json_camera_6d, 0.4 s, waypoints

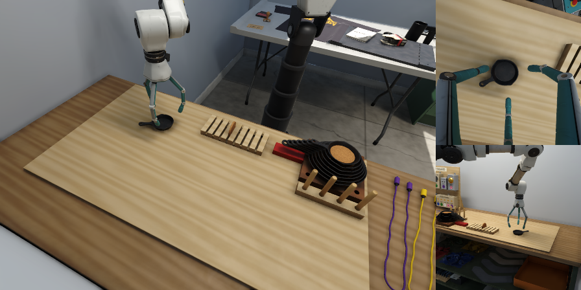R -196 -118 802, -6 67 74, 75 51 -41, 102, tips 0 -57 199, 50 29 199, -50 29 200. Base. Camera 596, 6 -68 -73
{"arm": {"position": [-0.196, -0.118, 0.802], "rotation": [0.656, -0.528, 0.539, 0.753, 0.515, -0.410], "gripper": 0.102, "thumb": [0.000, -0.057, 0.199], "index": [0.050, 0.029, 0.199], "middle": [-0.050, 0.029, 0.200]}, "base": [0.000, 0.000, 0.000]}

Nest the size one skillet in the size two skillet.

{"arm": {"position": [-0.209, -0.118, 0.809], "rotation": [0.685, -0.508, 0.523, 0.726, 0.536, -0.430], "gripper": 0.103, "thumb": [0.000, -0.058, 0.199], "index": [0.050, 0.029, 0.199], "middle": [-0.050, 0.029, 0.199]}, "base": [0.000, -0.001, 0.000]}
